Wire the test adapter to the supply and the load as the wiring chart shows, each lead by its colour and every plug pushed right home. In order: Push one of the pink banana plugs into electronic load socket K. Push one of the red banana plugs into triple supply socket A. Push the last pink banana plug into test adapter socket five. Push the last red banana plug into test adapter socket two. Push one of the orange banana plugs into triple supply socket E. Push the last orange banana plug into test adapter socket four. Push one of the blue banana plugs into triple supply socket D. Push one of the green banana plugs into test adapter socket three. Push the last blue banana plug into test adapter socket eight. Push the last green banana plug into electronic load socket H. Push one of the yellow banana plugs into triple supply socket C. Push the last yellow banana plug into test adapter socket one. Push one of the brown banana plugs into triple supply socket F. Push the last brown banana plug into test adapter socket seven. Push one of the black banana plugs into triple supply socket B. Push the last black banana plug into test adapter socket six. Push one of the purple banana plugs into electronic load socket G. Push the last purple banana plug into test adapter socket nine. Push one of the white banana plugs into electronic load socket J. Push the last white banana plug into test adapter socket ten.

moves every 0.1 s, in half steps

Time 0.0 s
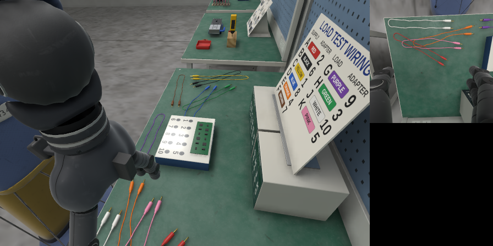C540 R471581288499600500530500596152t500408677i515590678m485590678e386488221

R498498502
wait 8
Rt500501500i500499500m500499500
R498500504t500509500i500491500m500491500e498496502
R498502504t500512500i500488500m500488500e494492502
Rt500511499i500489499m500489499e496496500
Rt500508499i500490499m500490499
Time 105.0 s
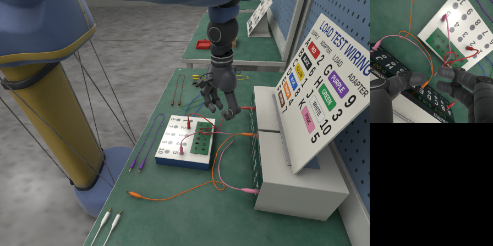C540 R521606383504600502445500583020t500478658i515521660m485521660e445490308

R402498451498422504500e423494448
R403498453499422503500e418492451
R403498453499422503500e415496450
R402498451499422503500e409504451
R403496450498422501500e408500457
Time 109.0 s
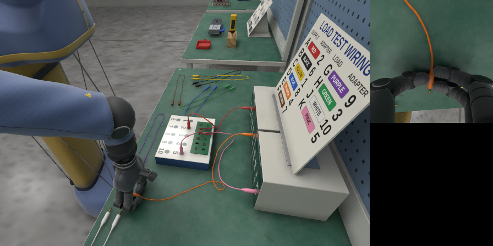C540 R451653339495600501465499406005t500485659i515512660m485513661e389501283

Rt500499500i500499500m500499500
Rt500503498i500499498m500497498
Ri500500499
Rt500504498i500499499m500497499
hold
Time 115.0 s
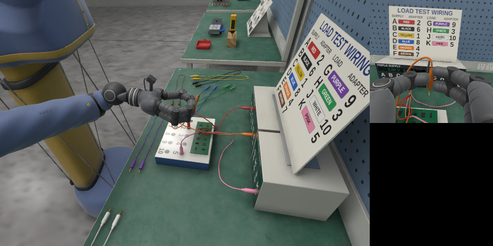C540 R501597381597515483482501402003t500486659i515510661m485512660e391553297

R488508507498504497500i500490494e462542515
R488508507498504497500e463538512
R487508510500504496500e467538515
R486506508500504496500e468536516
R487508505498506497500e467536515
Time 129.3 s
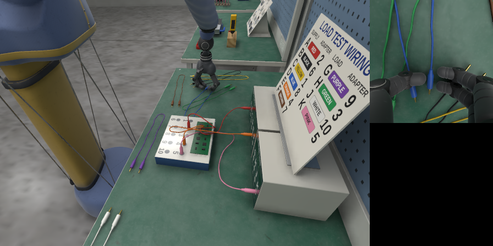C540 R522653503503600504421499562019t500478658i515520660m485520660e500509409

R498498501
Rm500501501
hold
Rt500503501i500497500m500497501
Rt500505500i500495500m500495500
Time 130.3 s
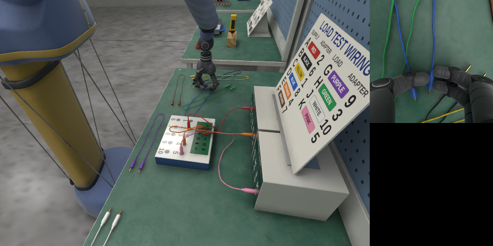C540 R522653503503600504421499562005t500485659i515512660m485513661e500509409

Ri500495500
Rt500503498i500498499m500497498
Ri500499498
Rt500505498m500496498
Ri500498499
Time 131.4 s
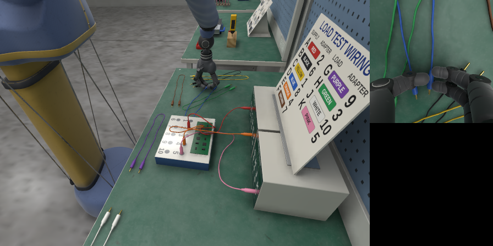C540 R523650503503600504421500562003t500485659i515510660m485512660e500508409

R521424492498508497500e505448493
R534408475498516497500t500508496i500495497m500492496e503442477
R549406453496526498500
R558410433494532497500
R559418419493536495500t500509495i500493497m500491496
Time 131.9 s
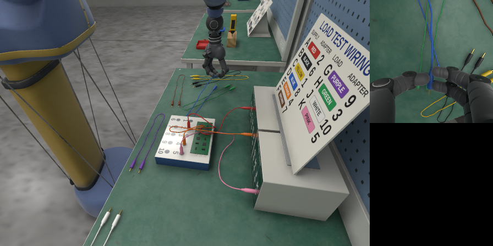C540 R535627491507600500436505577003t500485659i515510660m485512661e500492401

R555424412493538495500
R546434404491540496500e490458450
R533446395489540497500t500510493i500493495m500490494e488460452
R520460384489540497500
R507474378490540499500
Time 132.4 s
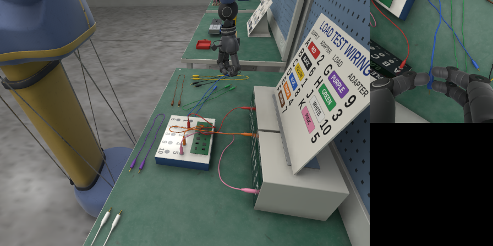C540 R545613461509599489469513594003t500485659i515509660m485512661e497481384

R493492374490540499500t500512493i500492495m500489494
R484504373490538499500e477496433
R477510374491536501500e478472446
R478510376491534501500e476474447
R480514382491534501500e475502441
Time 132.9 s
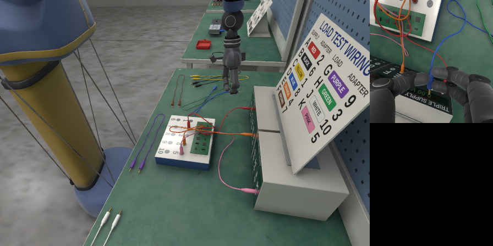C540 R540615426504598480503520598003t500485659i515509660m485512661e490477365

R479526389492532502500e477524444
R484550414492524502500e486538464
R489576446494516501500e497554488
R496584477e506560506
R497582495
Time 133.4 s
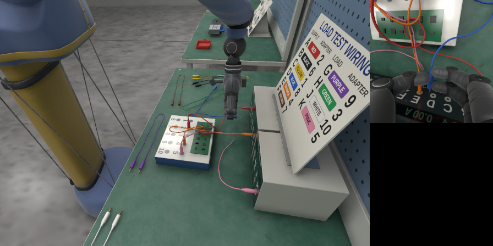C540 R538633409498597475519524595003t500485659i515509660m485512661e487487357

R497570502
R497552502t500513492i500491495m500488493e499548503
R497526502
R497506502
hold
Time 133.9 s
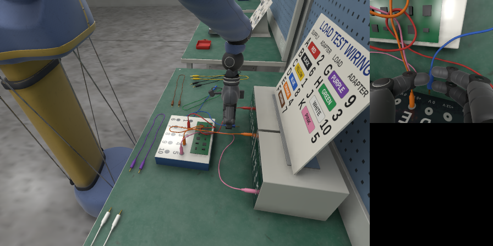C540 R537642409499597475519525595003t500485659i515509660m485512661e487496359

R499496503
hold
hold
R522494499
R545492494500498500500
R550494494501498502500
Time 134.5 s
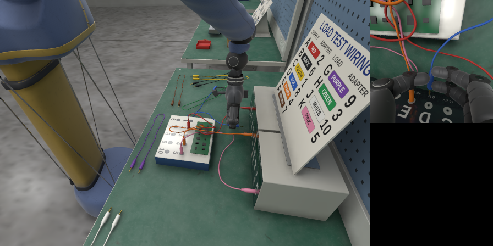C540 R542642409499597475518524595003t500485659i515509660m485512661e488496360

R539496496
R529498497
R518498499
R506498499
hold
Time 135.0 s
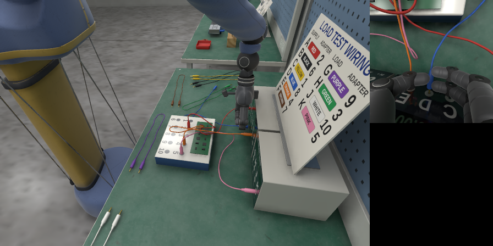C540 R550642407498597476518524595003t500485659i515509660m485511661e489497363

hold
R499496503
R504496502
R507496500
R510496501
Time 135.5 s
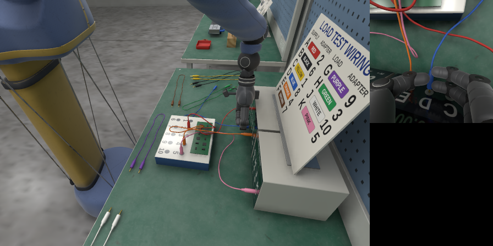C540 R551642407498597476518524595003t500485659i515509660m485511661e490497364

R512496500
R512496500
R512496500i500492496e504500511
R513496499
R518494499
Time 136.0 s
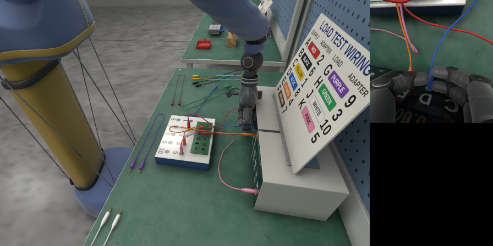C540 R553642406498597476518524595003t500485659i515509660m485511661e490497365

R518496499
R518494499
R498496501i500491494m500489494
hold
R499496503
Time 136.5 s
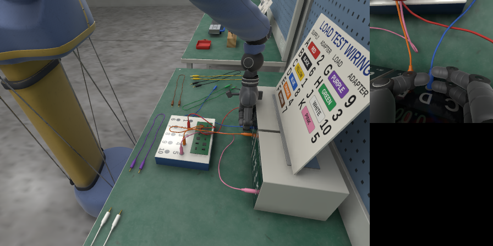C540 R553643406498597476518524595003t500485659i515509660m485511661e490498365

hold
hold
hold
R497496502
hold
hold
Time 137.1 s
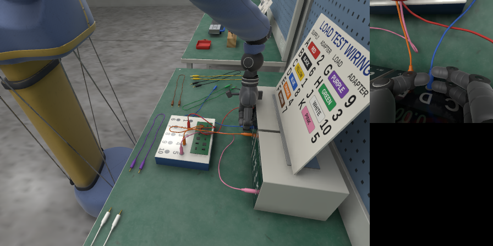C540 R553642406498597476518524595003t500485659i515509660m485511661e490497365

hold
Rt500511493i500492495m500490494
Rt500505497i500497498m500496498
Rt500499500i500501500m500501500
Rt500498500i500502500m500502500
Rt500497500i500503500m500503500
Rt500496500i500505500m500504500
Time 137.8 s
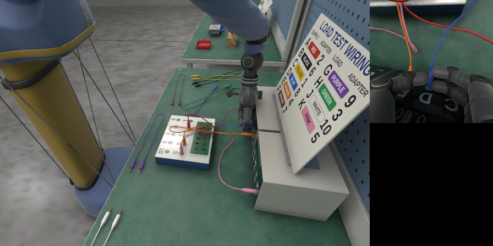C540 R553642406498597476518524595006t500483659i515511660m485513661e490497365

Rt500495500i500508500m500506500
Rt500497500i500506500
Rt500499499m500503499
Rm500501499
hold
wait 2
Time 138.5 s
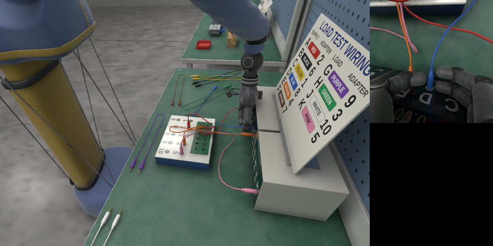C540 R553642406498597476518524595017t500479658i515518660m485519660e490497365

R499472503t500499500i500502500m500502500
R499446503
R490418503
R479404508e490446476
R473392513500500500500e489438477
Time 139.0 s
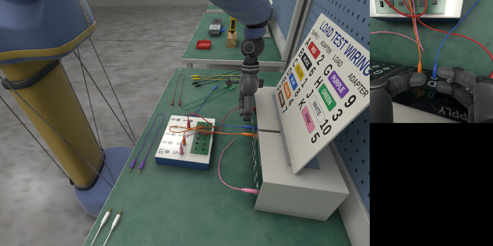C540 R552627407499597476518524596019t500479658i515520660m485521660e488488360

R474390527502498499500e491430489
R486408552503490501500e503418521
R495434579504480502500e515442545
R497460606506476503500e521474552
R488492618506474503500e524498558
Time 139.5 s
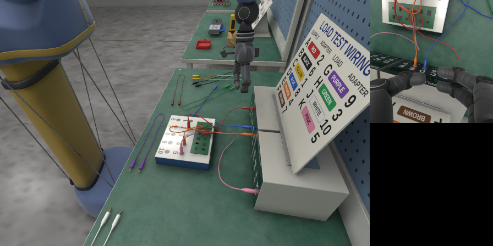C540 R549607423503598480506520598019t500479658i515520660m485521660e489471365

R481506622508474502500e527506565
R480508625508474502500e525514562
R480506625508472502500e524516565
R481510627508472502500e523520567
R491516628508472502500e524526576
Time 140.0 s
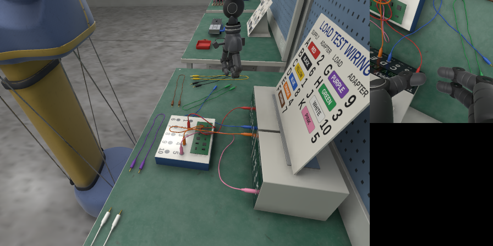C540 R544609457504599487480513597019t500479658i515520660m485521660e496473384

R507522623508472502500e522530582
R528530616508472502500
R545540608509472504500e518556587
R560546599509472504500e514562596
R570550591508472502500
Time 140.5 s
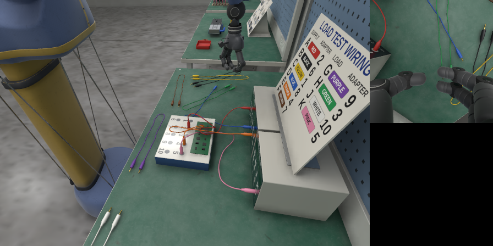C540 R554619488502600495454505589019t500479658i515520660m485521660e501484409

R567548583505474501500
R560542574505478501500
R548528558504482500500
R533520536503488498500
R515508517
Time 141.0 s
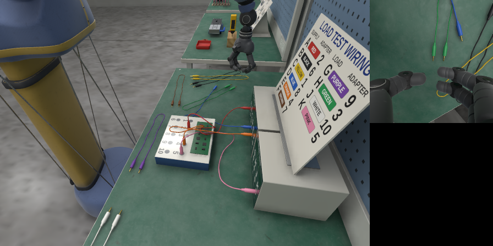C540 R568630506499600500438500579019t500479658i515520660m485521660e501495433

R505500504
hold
hold
R497498502500500500500
R497498502
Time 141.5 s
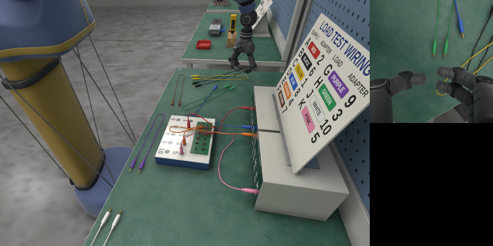C540 R569630506500600500438500579019t500479658i515520660m485521660e501495434

R488506495503500501500
R475522485508500502500
R459542473512502505500
R444560463517502506500
R445568465516502504500
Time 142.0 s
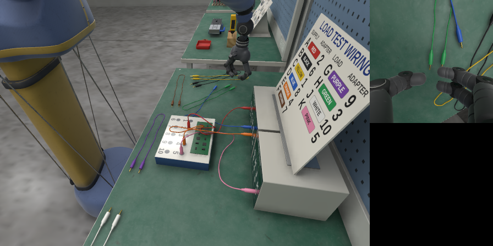C540 R561639501497600508439492579019t500479658i515520660m485521660e501501419

R464570477511502503500
R482558492506500503500
R491542501
R496522500
hold
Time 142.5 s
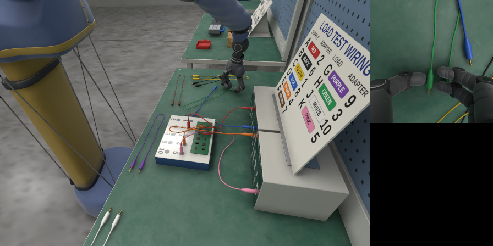C540 R556653498495599514439486578019t500479658i515520660m485521660e500512413

R497498499
R498498501
hold
Rt500505500i500494499m500495500
hold
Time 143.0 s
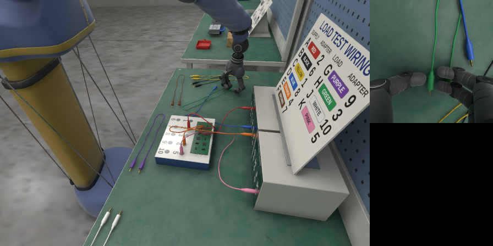C540 R556654498495599514440486578017t500480658i515519660m485520660e500512413

Rt500505500i500495500m500495500
Rt500503500i500495500m500495500
Rt500503500i500495500m500495500
Rt500503500i500495500m500495500
Rt500504500i500495500m500495500
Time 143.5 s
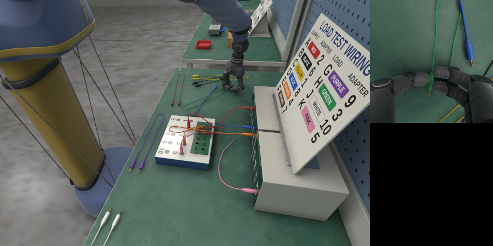C540 R556653498495599514440486578004t500485659i515511660m485512660e500512413

Rt500501499i500499499m500498499
Rt500506496i500496497m500495497
Rt500510493i500493495m500492495
Rt500511492i500492495m500491494
Rt500512492i500491495m500489494
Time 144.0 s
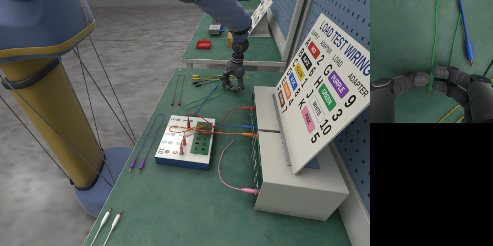C540 R556653498495599514440486578003t500485659i515510660m485512660e500512413

hold
hold
R502470503500502500500
R506444503498508501500
R503428489494526506500
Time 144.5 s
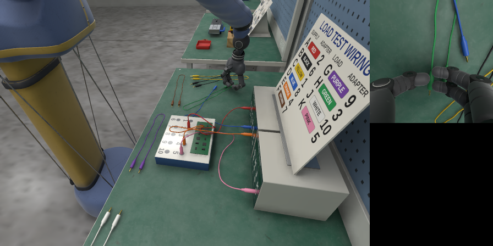C540 R557648498496599514442486580003t500486659i515510660m485512660e500508412

R493430469491544512500
R484436445489562520500e500484468
R477444430490576527500e496496454
R472450421493584532500e489510434
R471452419496584533500e484518421
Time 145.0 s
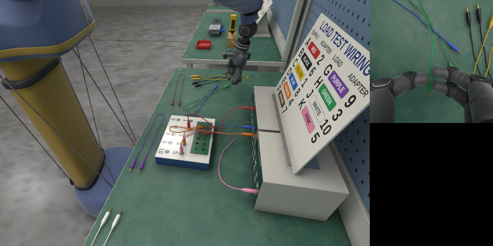C540 R552631483484598512500488599003t500486659i515510660m485512660e499504397

R470454418501584534500e475516401
R470452420508582533500e467514385
R471454422513578530500e454526369
R470458425515574526500e441540363
R472460428516570523500e427546364
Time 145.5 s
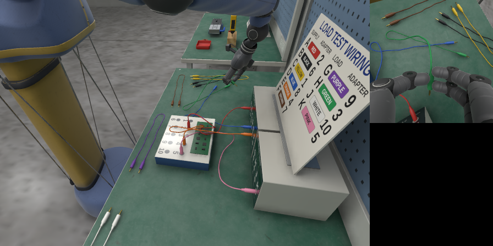C540 R545619462476591535570491571003t500486659i515510660m485512660e487510362

R474462436518564519500e420542371
R474466439521562516500e408542371
R475466441523560512500
R475466441524560509500
R475466441523560507500
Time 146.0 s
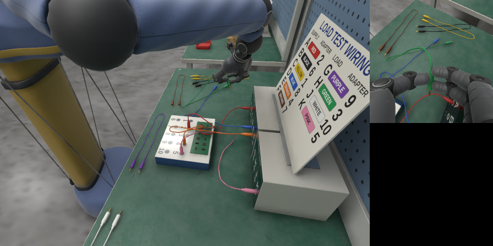C540 R539609446493580559598494519003t500486659i515510660m485512660e461520327

R472466440525560504500
R470466441526560501500e361524396
R469464439527564498500e353514403
R469462439526568494500e346508412
R467460436527570491500e347496420
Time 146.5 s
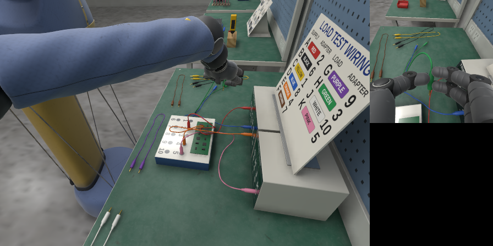C540 R533600429532566568592497460003t500486659i515510660m485512660e425525301

R465458432529574486500
R465456432526576480500
R466458434522574478500t500512492i500492496
R470460441519570477500
R471472450515560478500
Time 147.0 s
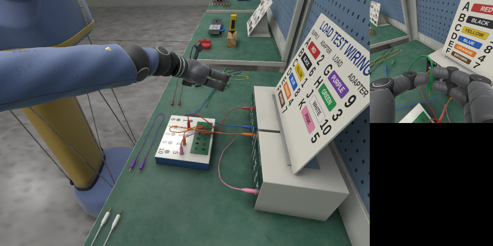C540 R526588411579545542547499412003t500486659i515510660m485512660e394523289

R469486463509548481500
R470494469506542483500e481550511
R469496472505538481500e492568521
R465506476505536481500e493590532
R453526483502532480500e489610541
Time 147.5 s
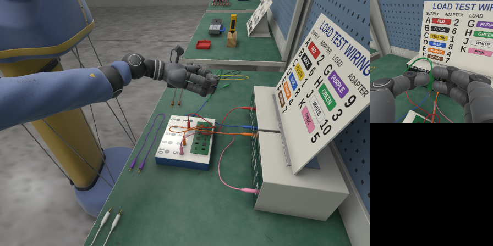C540 R519585402594530512513501401003t500486659i515510660m485512660e389537292

R445540488500528479500
R443544489498526480500
R434556490499526478500
R417576493498526473500
R415592494498524476500e450616573
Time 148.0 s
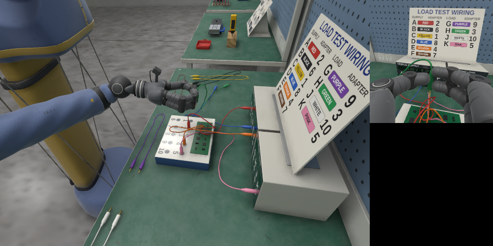C540 R502599398599513493492501400003t500486659i515510660m485512660e381567306

R436600498496520481500e463592563
R463592501496512489500e469568550
R483576503e464548537
R492550502e465530523
R496520500500502500500
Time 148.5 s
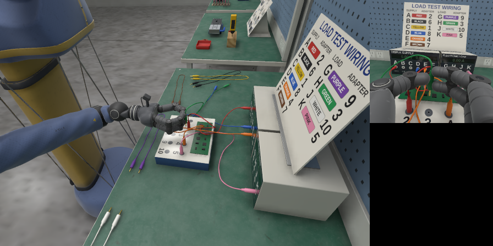C540 R493620397599504484484500401003t500486659i515510660m485512660e372583318

hold
hold
hold
hold
R498520504e482522506
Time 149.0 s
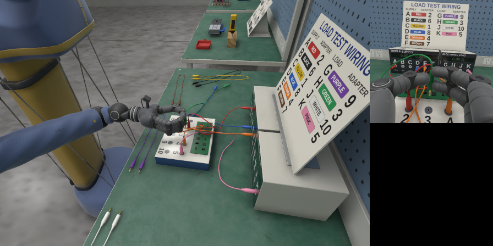C540 R493621397599504483483500401003t500486659i515510660m485512660e371583318

R498542504500502500500e465536516
R498546504e459534522
R501536502e461520521
R499528503e467514515
R500518500e477508509
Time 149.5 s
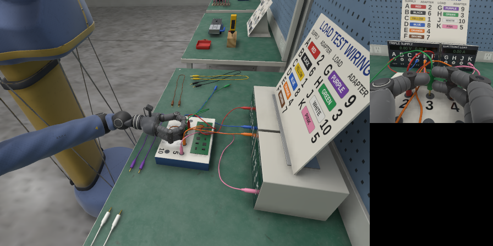C540 R494632397598504482482500402003t500486659i515510660m485512660e362592324

R500508500e488502503
hold
hold
hold
R499502503e492498498
